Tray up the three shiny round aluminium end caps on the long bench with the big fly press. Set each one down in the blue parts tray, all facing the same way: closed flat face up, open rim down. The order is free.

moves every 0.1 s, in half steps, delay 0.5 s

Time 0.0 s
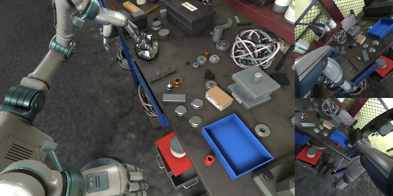C554 R467610265499600501597501524093t515490622i521603619m504605623r487605619l472601598e389558190 L466590377499600500403499475093t515510622i521397619m504395623r487394619l472398598e389604405

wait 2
Li501500500r500508502l500502501
Li502500500m501500500r500536501l501519507
Li502500500m502500500r501558485l504543503
Lr503559464l508560482
Lr504537463l509547467
Lr503515474
Lr501502490l503505488
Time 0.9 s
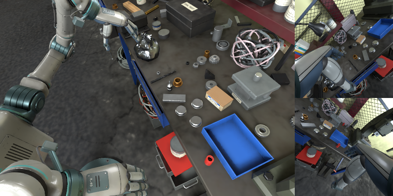C554 R467610265499600501597501524093t515490622i521603619m504605623r487605619l472601598e389558190 L466590378499600500403499475093t515510622i522397619m504395623r487400621l472400599e389604405

Lt500499500i500501500m500501500r500501495l502501494
L507506496500502500500t500488500i500511503m500512500r500501496l501501497
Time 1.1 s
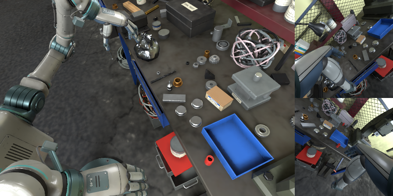C554 R467610265499600501597501524093t515490622i521603619m504605623r487605619l472601598e389558190 L466590378499600500403499475093t515510622i523397619m505395623r487444614l474431605e389604405

L517516490500504500500i500510503r500501497
L533530481500506500500t500489500m500511500
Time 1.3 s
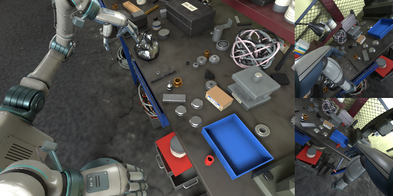C554 R467610265499600501597501524093t515490622i521603619m504605623r487605619l472601598e389558190 L466590378499600500403499475093t515510622i523397619m506395623r491467587l480465581e389604405

L548544471500510500500t500499500i500508502m501500500
L560556463500512500500t500488500i500513501m500505500r500501497l501500498
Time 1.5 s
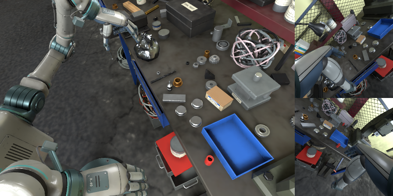C554 R467610265499600501597501524093t515490622i521603619m504605623r487605619l472601598e389558190 L466590378499600500403499475093t515510622i523397619m506395623r491468581l481467574e389604405

L570564459498512500500t500497500i500504501m500504500r500500499l501500500
L573566456499512498500t500498500
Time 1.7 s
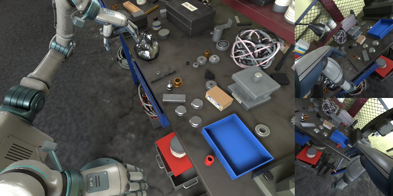C554 R467610265499600501597501524093t515490622i521603619m504605623r487605619l472601598e389558190 L467591377499600500403499476086t515503622i523403621m506402623r491469579l482467571e389604405

L573566456499512498500t501489499i500504500m500507499r500500499l501500500
L575566457499512498500t502473496i499514500m500513498r500501496l501501497
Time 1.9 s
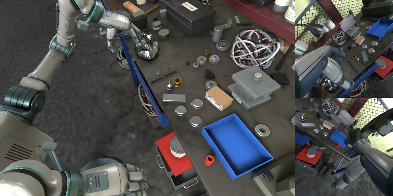C554 R467610266499600500597501524093t515490622i521603619m504605623r487605619l472601598e389558190 L471595375499600501402499479075t515497622i523407622m506408623r491469579l482468571e390603404

L575566457499512498500t500496500i500501500m500503500r500500499l501500500
L572568458499512498500t499512501i501492500m500494501r500500501l500499502e542478479
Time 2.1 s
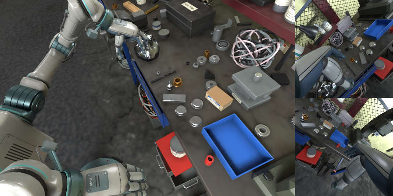C554 R467610265499600500597501524093t515490622i521603619m504605623r487605619l472601598e389558190 L478602370498600501401499483065t515493622i523416623m506409623r491469577l482468570e392602404

L570572458499512498500e547484477
L565576460499512498500e547488475
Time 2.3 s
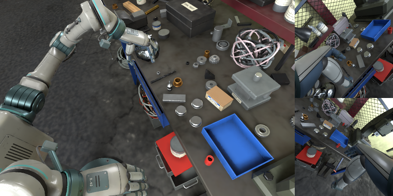C554 R467610266499600500597501524093t515490622i521603619m504605623r487605619l472601598e389558190 L486609366499600501401499488065t515493622i523413623m506411623r491469578l482468570e395599403

L560580463499512498500e548494473
L553584470499512498500
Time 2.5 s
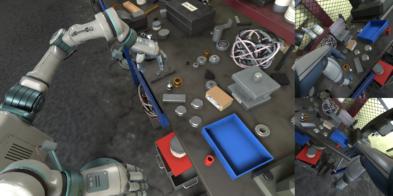C554 R467610265499600500597501524093t515490622i521603619m504605623r487605619l472601598e389558190 L494616361499600501400499492040t516476621i523422623m506420622r492469576l482468568e399595401

L541584477499512498500
L526576486499512498500
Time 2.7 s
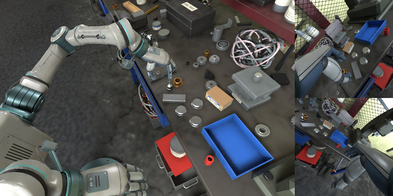C554 R467610265499600500597501524093t515490622i521603619m504605623r487605619l472601598e389558190 L502624356499600501400499497058t515487622i524415623m506414623r492469578l482468570e404593398

L515562491499512498500
L507546496500510498500
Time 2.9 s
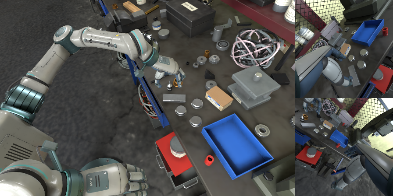C554 R467610265499600500597501524093t515490622i521603619m504605623r487605619l472601598e389558190 L509632352499600500400499502065t515492622i524412623m506412623r492469578l482468570e409592395

L502530499500508498500
L502516500
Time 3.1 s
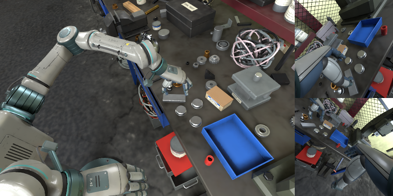C554 R467610265499600500597501524093t515490622i521603619m504605623r487605619l472601598e389558190 L515642349499600500400499507066t515492622i524412623m506412623r492469578l482468570e413592392

L502506500498502500500
L500500500
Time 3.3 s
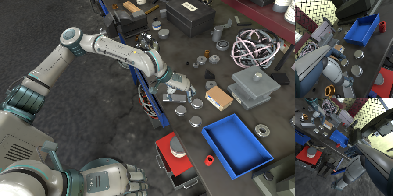C554 R467610265499600500597501524093t515490622i521603619m504605623r487605619l472601598e389558190 L517650347499600500401499511066t515493622i524412623m506412623r492469578l482468570e415594391

hold
hold
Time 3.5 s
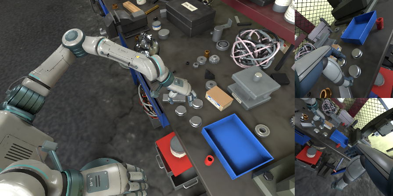C554 R467610266499600500597501524093t515490622i521603619m504605623r487605619l472601598e389558190 L518654347500600501401500515066t515493622i524412623m506412623r492469578l482468570e416594391

L500508500
L502520499
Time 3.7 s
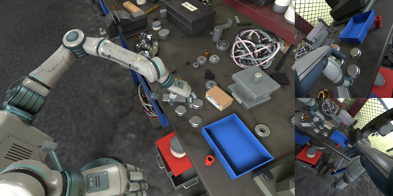C554 R467610265499600501597501524093t515490622i521603619m504605623r487605619l472601598e389558190 L518655347500600500401500516066t515493622i524412623m506412623r492469578l482468570e416595391

L504532499
L504538501
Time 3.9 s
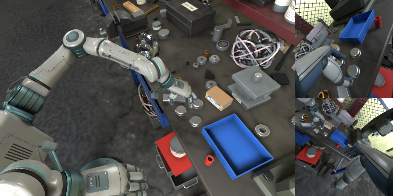C554 R467610265499600501597501524093t515490622i521603619m504605623r487605619l472601598e389558190 L518655347500600500401500517066t515493622i524412623m506412623r492469578l482468570e416595391

L502538500
L500534500
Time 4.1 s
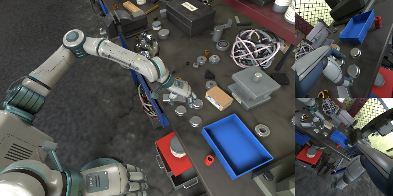C554 R467610265499600501597501524093t515490622i521603619m504605623r487605619l472601598e389558190 L518655347500600500401500517066t515493622i524412623m506412623r492469578l482468570e416595391

L500522500
L500514500
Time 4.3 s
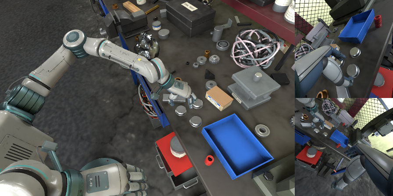C554 R467610265499600501597501524093t515490622i521603619m504605623r487605619l472601598e389558190 L518658347500600500401500517066t515493622i524412623m506412623r492469578l482468570e417595391

L500508500e500510502
hold
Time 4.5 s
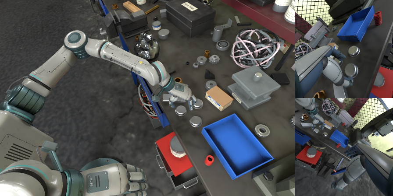C554 R467610265499600501597501524093t515490622i521603619m504605623r487605619l472601598e389558190 L518662347500600500401500517066t515493622i524412623m506412623r492469578l482468570e417596390

hold
hold
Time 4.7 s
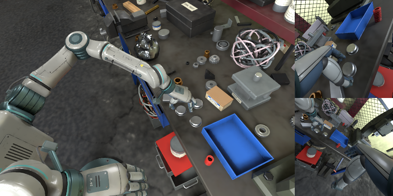C554 R467610265499600501597501524093t515490622i521603619m504605623r487605619l472601598e389558190 L518666347500600500401500517066t515493622i524412623m506412623r492469578l482468570e418597390

Lt500491500i500504500m500507500
Lt500486500i500509500m500512500
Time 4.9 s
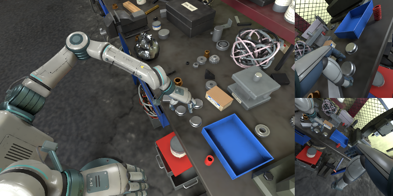C554 R467610265499600501597501524093t515490622i521603619m504605623r487605619l472601598e389558190 L518667347500600500401500517066t515493622i524412623m506412623r492469578l482468570e418598390

Li500510500m500512500
Lt500494500i500509500m500511500
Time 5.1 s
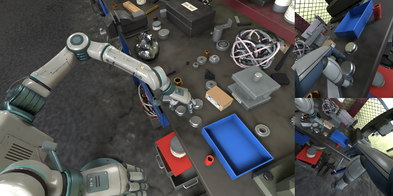C554 R467610266499600501597501524093t515490622i521603619m504605623r487605619l472601598e389558190 L518667347500600500401500517066t515493622i524412623m506412623r492469578l482468570e418598390

Lt500503500i500509500m500503500
Lt500504499i499498500m500501499r500500499l501500499
Lt501500499m500501499r500501496l501501496
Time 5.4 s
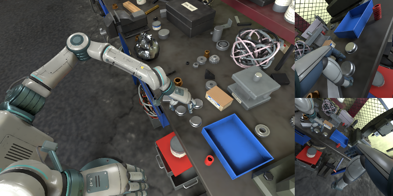C554 R467610265499600501597501524093t515490622i521603619m504605623r487605619l472601598e389558190 L518667347500600500401500517058t515488623i524415623m506416623r492469578l482468570e418598390

Lt501496499i499500500m500504499
Lt500494499i500506499m500507499r500501496l501501496
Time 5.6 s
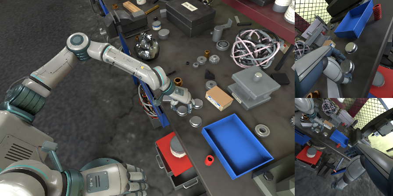C554 R467610265499600501597501524093t515490622i521603619m504605623r487605619l472601598e389558190 L518667347500600500401500517044t515481623i524421623m506423623r492469578l482468570e418598390

Lm500507499r500501496l501501496
Lt500494499r500501496
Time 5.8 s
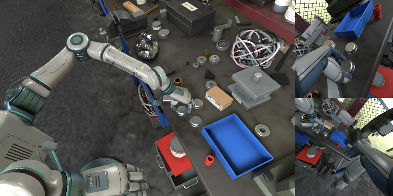C554 R467610265499600501597501524093t515490622i521603619m504605623r487605619l472601598e389558190 L518667347500600500401500517044t515484623i524425623m506425623r492469578l482468570e418598390

L500496500t500493499i500502500r500501496l501500497
L500482500r500501496
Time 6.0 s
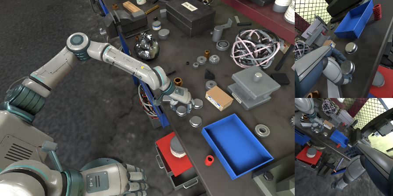C554 R467610265499600501597501524093t515490622i521603619m504605623r487605619l472601598e389558190 L518667347500600500401500517046t515484622i523421623m506425623r492469576l482468568e418598390

L500462500500500498500r500500497
L500438498499500494500
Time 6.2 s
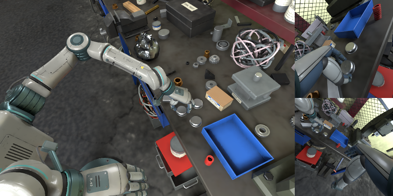C554 R467610265499600501597501524093t515490622i521603619m504605623r487605619l472601598e389558190 L518667347500600500401500517043t515484622i523425623m506427623r492470574l482469565e418598390

L506422491499502489500
L526430471499502489500r500500498
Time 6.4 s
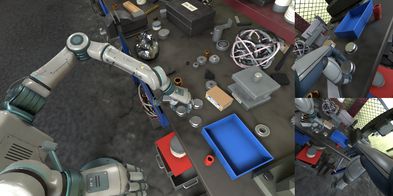C554 R467610265499600501597501524093t515490622i521603619m504605623r487605619l472601598e389558190 L518667347500600500401500517042t515484622i524425623m506428623r492471572l483469563e418598390

L545450451499502489500
L559474436499500489500
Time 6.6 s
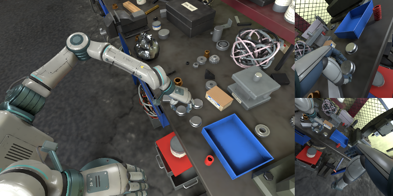C554 R467610265499600501597501524093t515490622i521603619m504605623r487605619l472601598e389558190 L518665347500600500401500517042t515484622i524425623m506428623r492471570l483469562e417597391

L564494431499500489500e555494445
L565502429497502489500
